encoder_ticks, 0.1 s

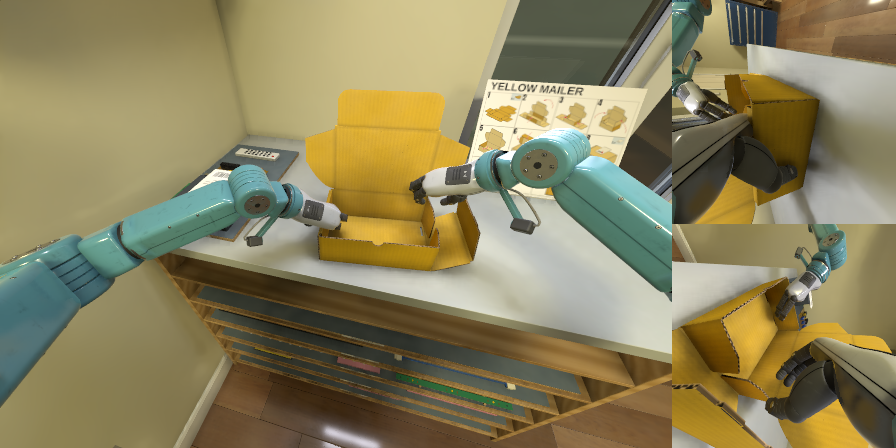R joints 80 29 -60 87 72 -58 -52, 641 -74 984, 59 0 -81, 1 100 0, 29, tips 15 25 124, 21 69 126, 4 69 125. L joints 63 45 -57 106 59 -49 -51, 596 151 912, 69 7 -72, -4 100 6, 4, tips 15 -37 123, 21 -56 124, 4 -55 123. Torso joints 256. Base. Head 14 43. Camera 169 21 1316, 71 18 -68, 25 -97 0
2956,2379,1365,3035,2866,1389,1457,29,15,25,124,21,69,126,4,69,125,2762,2562,1399,3251,2716,1491,1468,4,15,-37,123,21,-56,124,4,-55,123,256,0,0,2048,2212,2536

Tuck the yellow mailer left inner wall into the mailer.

2952,2381,1365,3036,2865,1392,1455,30,15,26,124,21,68,125,4,70,125,2757,2561,1395,3247,2714,1496,1463,0,19,-59,114,20,-43,118,4,-51,121,255,0,0,2048,2212,2536
